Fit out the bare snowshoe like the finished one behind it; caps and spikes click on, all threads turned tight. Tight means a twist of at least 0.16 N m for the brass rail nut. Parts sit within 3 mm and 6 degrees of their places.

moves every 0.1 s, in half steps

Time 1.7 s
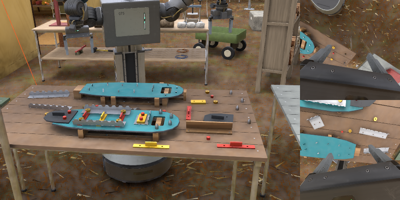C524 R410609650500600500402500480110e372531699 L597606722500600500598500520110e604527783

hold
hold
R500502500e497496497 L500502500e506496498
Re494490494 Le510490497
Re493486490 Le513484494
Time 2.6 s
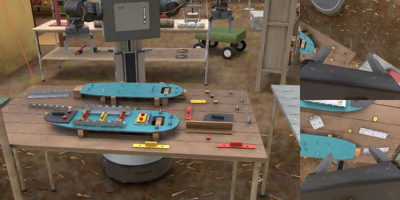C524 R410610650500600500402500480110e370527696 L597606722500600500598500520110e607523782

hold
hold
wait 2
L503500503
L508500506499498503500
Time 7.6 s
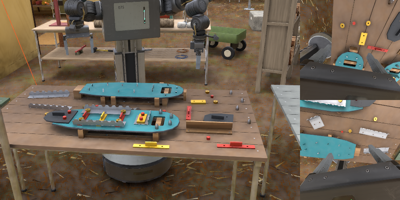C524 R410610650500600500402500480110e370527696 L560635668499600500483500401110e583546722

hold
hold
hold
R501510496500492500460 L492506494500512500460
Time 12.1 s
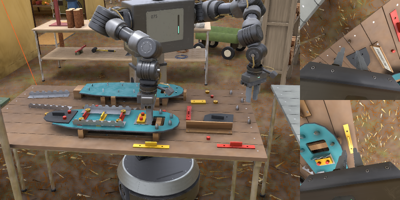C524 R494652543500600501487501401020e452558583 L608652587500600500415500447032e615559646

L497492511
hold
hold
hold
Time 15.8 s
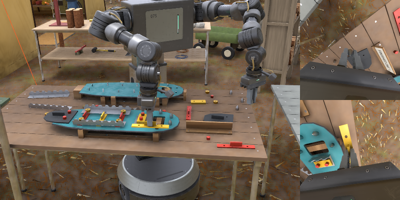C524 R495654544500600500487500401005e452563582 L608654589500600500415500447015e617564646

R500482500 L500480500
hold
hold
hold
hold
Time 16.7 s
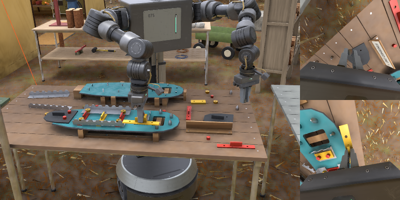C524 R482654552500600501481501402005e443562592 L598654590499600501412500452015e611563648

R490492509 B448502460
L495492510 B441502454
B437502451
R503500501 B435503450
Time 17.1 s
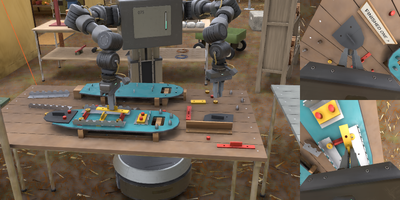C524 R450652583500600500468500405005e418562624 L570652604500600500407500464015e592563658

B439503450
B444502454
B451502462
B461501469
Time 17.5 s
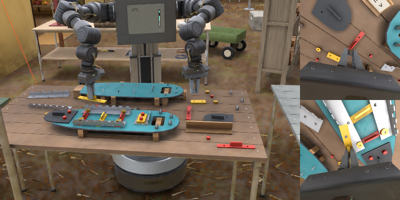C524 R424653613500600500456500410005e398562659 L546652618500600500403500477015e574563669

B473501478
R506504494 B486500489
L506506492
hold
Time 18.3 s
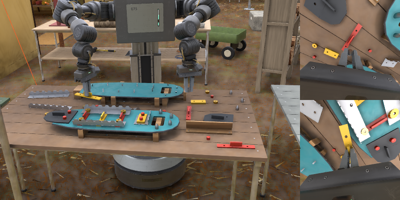C524 R420653620500600500453500412005e393562670 L542653622500600500402500480015e570563673

R501500497
hold
hold
hold
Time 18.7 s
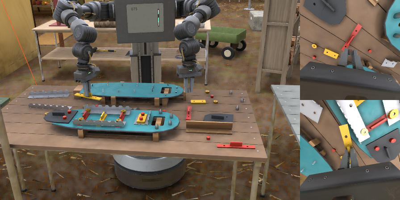C524 R420653619500600500453500412005e393562670 L542653621500600500402500480015e570563673

R501498504500498500500 L499498503
R506500511500490500500 L495498512500502500500
R513498521500478500500 L491500526500504500500
R526498542500458500500 L482498554500508500500
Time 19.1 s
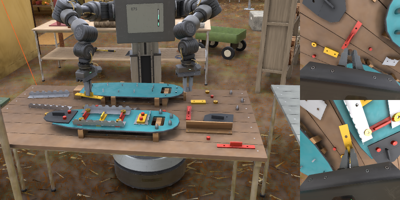C524 R422653622500600500462500407005e392561671 L540653625500600500402500482015e571562673

R539496563500440500500 L473496580500510500500
R548496579500426500500 L464494604500514500500
R550494585500420500500e490474509 L459494614501516502500
R553496588502414499500e498472507 L457496621503518501500
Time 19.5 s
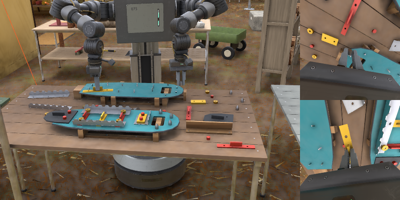C524 R431652637500600499513499401005e389557673 L533652645500600499400500491015e580559676

R553496586502414499500e506474505 L458496620502516499500
R553498586502414499500 L458498620502516499500
R553496588500414500500 L457498616502516499500e487490498
R553496588500416500500 L462498606503516501500e478488497
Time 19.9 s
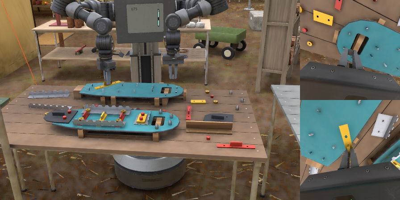C524 R442652655500600500567500426005e391553673 L525652668500600499400500503015e581558676

R552496584502418499500 L468500592502512499500e475492493
R550498578502422499500 L475506573502510499500
R544502572502428499500 L480514555502508499500
R535508558500442500500 L489516531
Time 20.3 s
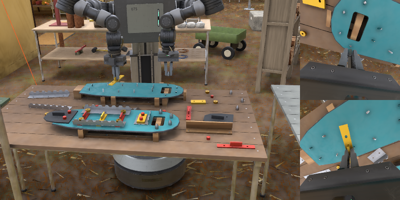C524 R452651670500600500595500470005e398550672 L520653682500600500400500509015e575558675

R527514544500456500500 L494516514
R517516526500476500500 L499510503
R507514510502490499500 L500506500
R501510502
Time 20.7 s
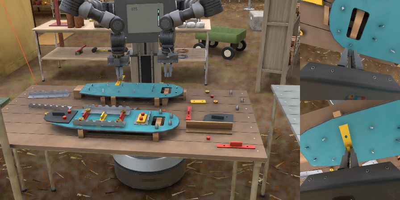C524 R455654675500600500599500485005e403552670 L520655683500600500400500509015e574560674

R498506501
hold
hold
hold
R500510500498500501500 L499510498
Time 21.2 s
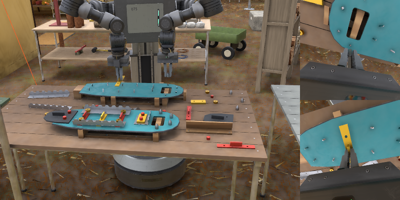C524 R454655675500600500599500485005e403553670 L520655683500600500400500509015e574560674

R500522500e511512494 L499522498
R499534503 L498536501
R500536500 L498542501498500501500
R501536502 L500540500
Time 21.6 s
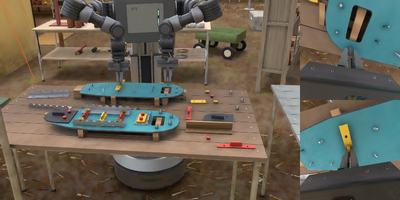C524 R454662675500600500599500485005e404557668 L520662683500600500400500509015e573565673

R500530500 L500534500
R501524502 L500526500
R500518500 L498518501
R500512500 L500510500
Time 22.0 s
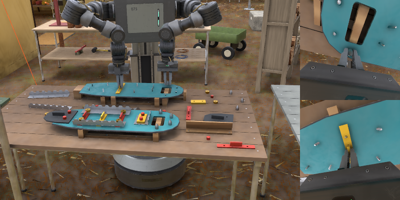C524 R454666675500600500599500485005e405562667 L520667683500600500400500509015e573570672

R498506501500500500517 L500506500500500500510
L500502500500500500509
hold
hold
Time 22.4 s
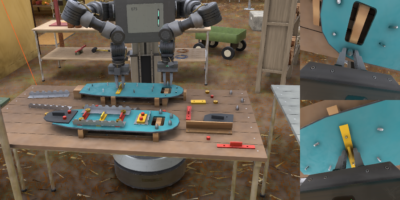C524 R454667675500600500599500485022e405563667 L520668683500600500400500509024e573571672

L500496500
L500482500
L500466500
L500464500
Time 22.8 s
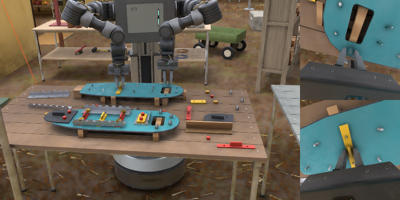C524 R454667675500600500599500485022e405563667 L520663682500600499400500509024e573568673

R500500500 L500472500500500500476
L500484500
hold
hold
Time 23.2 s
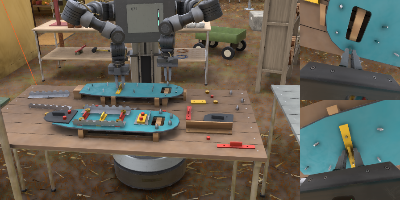C524 R454667675500600500599500485022e405563667 L520660682500600499400500509003e573565673

hold
hold
L500502500
L500508500
L500516500
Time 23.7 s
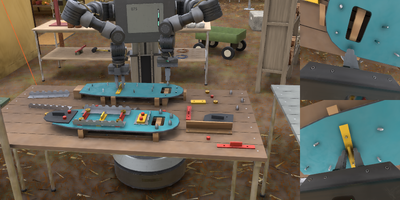C524 R454667675500600500599500485022e405563667 L520661682500600499400500509000e573566673

L500518500
L500516500
L500520500
L500524500
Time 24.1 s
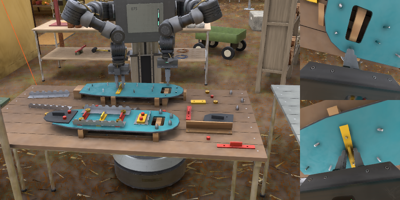C524 R454667675500600500599500485022e405563667 L520662682500600499400500509000e573567673

L500528500
L500530500e495518497
hold
R501498496 L500528500
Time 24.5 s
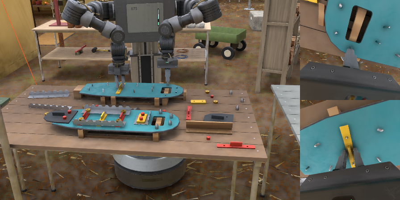C524 R454667676500600499599500485022e405563667 L520662682500600499400500509000e573566673

R501488496 L500518500
R502470493 L501502497
R505442484500508500500 L505470488
R511422469500518500500e497432516 L512440471501502502522
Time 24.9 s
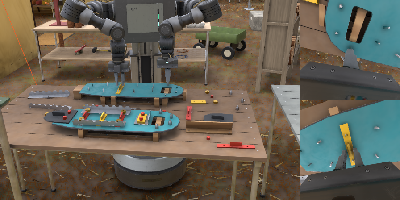C524 R454661674500600500599500483022e404558668 L520661681500600500400500509000e573565673

R524430436500540500500 L523436440
R535456405500560500500 L534454409500502500500
R542482380500572500500 L541480386500502500500e529482512
R543496371500574500500 L543496377500504500500e514492506
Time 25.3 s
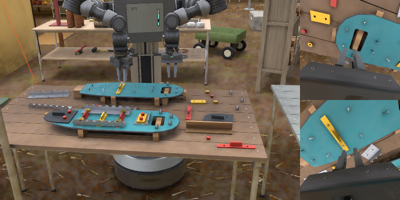C524 R460651657500600500586500449022e408552669 L526651666500600500401500511022e581557676

R543502371500576500500 L543500377e503498501
R542502373500576500500 L543498379
R542512380498574501500 L544498381498502501500
R538526389498568501500 L542502382498504501500
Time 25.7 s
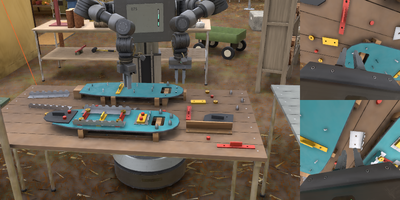C524 R469651632500600501549501413022e423558666 L534651641500600500401499513022e579558676

R526552418498548501500 L541516384
R513566450498528501500 L537532392499504498500
R504562480498512501500 L524552425
R499542496 L511562461497502499500
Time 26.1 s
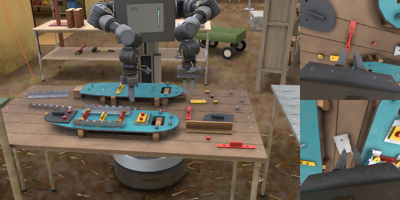C524 R473662620500600501527501404022e436570665 L542656621500600501401500515022e569565672

R499520503 L502554487
L501538497
hold
L498508501
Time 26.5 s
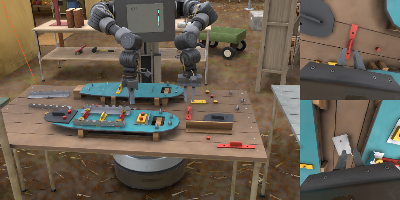C524 R473664620499600500526500404022e436572664 L542664619500600500401500515022e567571671

hold
R500500500
L501500502
hold
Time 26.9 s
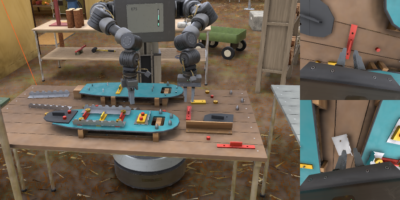C524 R472664620500600500527500404022e436572664 L542665619500600500401500515022e566571671

hold
R500510500 L500508500
R500520500 L500518500
R500536500 L500536500
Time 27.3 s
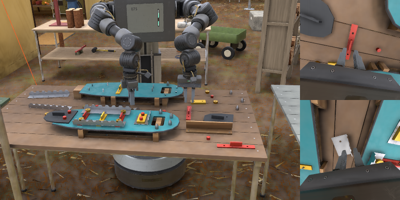C524 R472666620500600500526500404022e437573664 L542666619500600500401500515022e566572671

R500546500 L500546500
R500552500 L500552500
R500548500 L500548500
R498538501 L498536501
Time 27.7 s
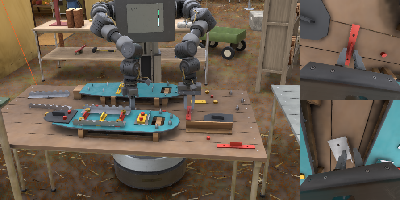C524 R473676620499600500527500404022e439580665 L542676619500600500401500515022e564579671

R500524500497500499500 L500522500
R500512500 L500510500
R500504500500500500478 L501504502500500500478
hold
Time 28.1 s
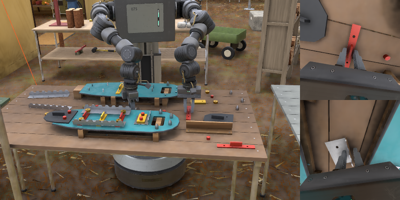C524 R472679620500600500527500404022e439583665 L542679619500600500401500515022e564582671

L500500500
hold
hold
hold
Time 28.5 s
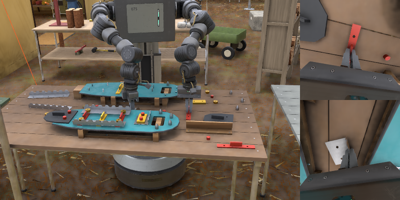C524 R472679620500600500527500404002e439583665 L542679619500600500401500515005e564582671

R501498502 L500498500
R501490502e496486501 L500486500
R500480500e496476499 L500468500
R498460501e489466497 L501438502e511452501
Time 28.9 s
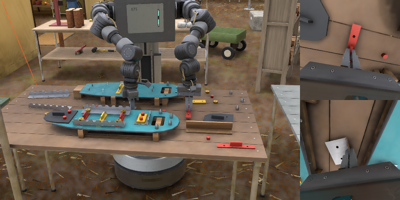C524 R473677620500600500527500404002e439581665 L542675619500600500401500515005e564580671

R499444503 L499412504e516432503
R498420501 L487390511e514418506
R494412502500496500500 L467392527e511422509
R480404504500484500500 L439416547e505436509
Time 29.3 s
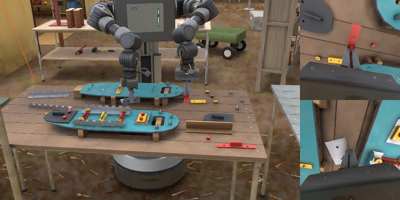C524 R472662620500600499529499404002e435571664 L538655622500600499401500515005e568565672

R458414507500470500500 L414452567e494458506
R433440509502454499500 L399482578
R415470510502442499500 L396494581
R407488511502436499500 L396500581
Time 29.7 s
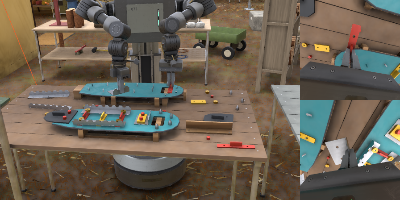C524 R458651622500600500559500419002e423558666 L519651637500600499401500515005e565559673

R407496511500434500500 L394502582
R407498513500434500500e420490511 L396500581
R407500513501436502500e416502514 L396500581
R413500511501440502500e427502515 L397498579e423494503
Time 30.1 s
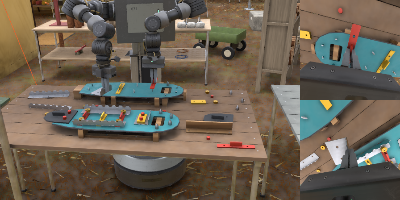C524 R440651624500600500588500452002e406556668 L498651654500600499401500515005e554560672

R423500510500446500500e438500516 L399500578e414484508
R440498509500454500500e446502515 L408500573e418486512
R452498507500464500500 L420504565e428500510
R468500506501476502500 L439508551e442512508
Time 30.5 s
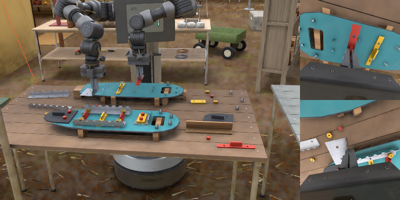C524 R428651626500600500598500480002e395556671 L480651668500600499401500515005e538558674

R480498502501486502500 L453512536e456510508
R492498501500492500500 L475516521e476512503
L490516509
L497510503
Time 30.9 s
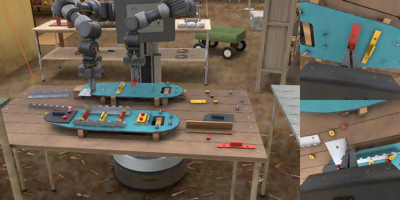C524 R426651626500600500599500485002e393555672 L475654672500600500401500515005e532560675

L500506500
hold
hold
hold
L500510500
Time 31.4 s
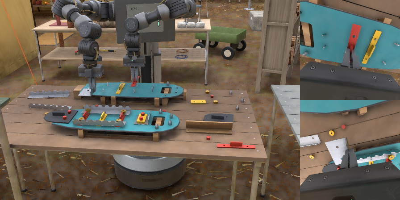C524 R426651626500600500599500485002e393555672 L475655671500600500401500515005e531561675

L500524500
L500532500
R500500500 L500534500500498500500
L502534499
